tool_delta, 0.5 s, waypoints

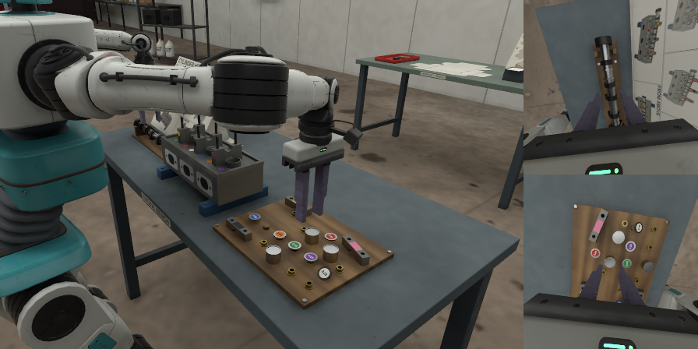R 107 431 720, 0 100 0, -80 -1 -60, 38. L -389 419 1329, 0 100 0, 80 0 60, 45. Base. Camera 504, 0 43 90, 100 -1 0

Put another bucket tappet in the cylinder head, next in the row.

R509496543500501500500 L500500500 B500500500
